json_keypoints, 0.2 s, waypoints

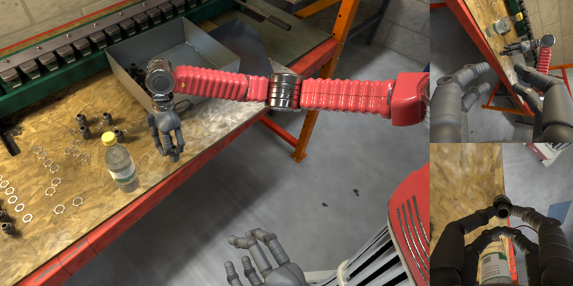R 640 -379 85, 4 22 -97, -55 82 16, 18, tips 19 -13 146, 18 20 147, -18 5 146, -18 -5 146. L 480 1 270, 46 -78 -44, -16 -55 82, 36, tips 18 26 147, 18 -26 147, -18 -26 147, -18 26 147. Camera 532 183 816, -3 -62 -79, -100 7 -1
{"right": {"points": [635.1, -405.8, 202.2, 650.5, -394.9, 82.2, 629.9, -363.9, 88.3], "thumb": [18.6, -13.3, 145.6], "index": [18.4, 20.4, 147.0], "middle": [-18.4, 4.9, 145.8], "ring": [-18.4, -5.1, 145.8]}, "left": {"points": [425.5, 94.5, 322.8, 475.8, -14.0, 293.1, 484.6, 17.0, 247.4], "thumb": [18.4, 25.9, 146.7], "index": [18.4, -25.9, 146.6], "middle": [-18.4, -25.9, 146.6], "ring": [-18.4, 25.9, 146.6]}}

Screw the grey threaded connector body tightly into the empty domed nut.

{"right": {"points": [625.3, -391.4, 208.1, 640.3, -351.0, 95.5, 620.5, -340.1, 99.1], "thumb": [18.9, 3.0, 137.8], "index": [18.4, -6.2, 135.5], "middle": [-18.4, -18.9, 131.8], "ring": [-18.4, 18.8, 131.8]}, "left": {"points": [447.5, 83.1, 298.5, 501.9, -25.8, 279.4, 488.8, -9.0, 227.8], "index": [18.4, -25.8, 146.9], "middle": [-18.4, -25.8, 146.9], "ring": [-18.4, 25.8, 146.9]}}
